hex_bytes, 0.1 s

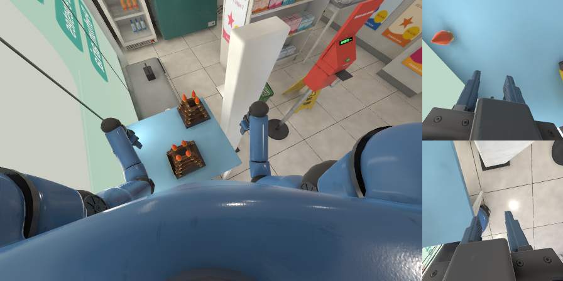R 200 707 388, 0 99 11, 90 -4 44, 42. L -445 771 322, 1 100 0, 96 -1 -28, 42. Base. Camera 860, 0 91 42, 100 0 0

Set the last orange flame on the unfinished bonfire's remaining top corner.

8008008008008008008D485C6C680A8017F68D58D8800800800
